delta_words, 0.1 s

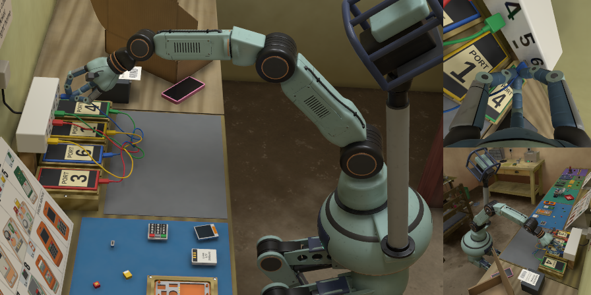R -305 1099 1618, -74 67 -4, -37 -37 85, 6, tips 0 -10 145, 12 7 141, -8 5 146. Base. Camera 1227, 6 61 79, 100 -9 0

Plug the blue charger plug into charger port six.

R left 3 up 1 near 1 tipaway 0 close 5t500511495i498499499m516491490 B500500500
